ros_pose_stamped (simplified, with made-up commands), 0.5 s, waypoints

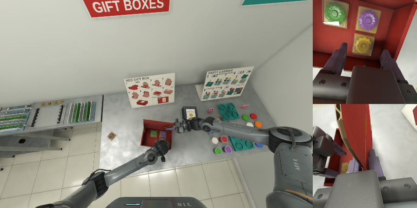R 377 -84 1034, 1 84 -53, 100 -1 0, 19. L 280 -48 941, 22 -8 -97, -11 -99 6, 72. Base. Head 0 66. Camera 220 0 1807, 41 0 -91, 0 -100 0
right_pose: {position: {x: 0.3771, y: -0.0840, z: 1.0344}, orientation: {x: -0.621, y: -0.618, z: -0.343, w: 0.338}}
right_gripper: {position: 0.0194}
left_pose: {position: {x: 0.2797, y: -0.0476, z: 0.9409}, orientation: {x: 0.992, y: -0.052, z: 0.113, w: 0.034}}
left_gripper: {position: 0.0722}
base: {forward: 0.0000, left: 0.0000, turn_left: 0.000}
head: {pan: -0.001, tilt: 1.151}

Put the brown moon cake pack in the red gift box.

right_pose: {position: {x: 0.3769, y: -0.0833, z: 1.0345}, orientation: {x: -0.621, y: -0.617, z: -0.344, w: 0.339}}
right_gripper: {position: 0.0191}
left_pose: {position: {x: 0.2939, y: 0.0586, z: 0.9837}, orientation: {x: 0.970, y: -0.035, z: 0.201, w: 0.132}}
left_gripper: {position: 0.0822}
base: {forward: -0.0001, left: 0.0000, turn_left: 0.000}
